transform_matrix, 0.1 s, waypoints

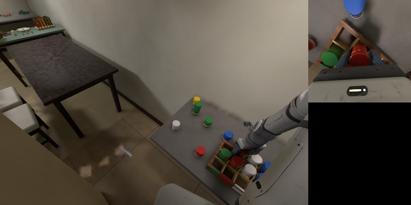R 474 -107 80, 0 1 -100, 45 -89 0, 64. Base. Camera -3 184 773, 64 30 -71, 42 -91 0
matrix: 0.892 0.452 0.001 0.474 0.452 -0.892 0.005 -0.107 0.004 -0.004 -1.000 0.080; gripper: 0.064
base: 0.000 0.000 0.000

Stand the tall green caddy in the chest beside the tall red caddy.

matrix: 0.892 0.453 0.003 0.474 0.453 -0.892 0.005 -0.107 0.005 -0.003 -1.000 0.100
base: 0.001 0.000 0.000
